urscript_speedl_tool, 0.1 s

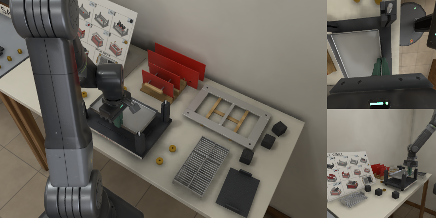R -141 886 648, 0 100 -1, -54 -1 -84, 3. Base. Camera 984, 1 78 63, 100 -2 0

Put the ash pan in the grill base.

speedl(in_tool([0.000, 0.001, 0.089, 0.00, 0.00, 0.00]), a=5)
rq_move(255)
set_base([0.000, 0.000, 0.00])
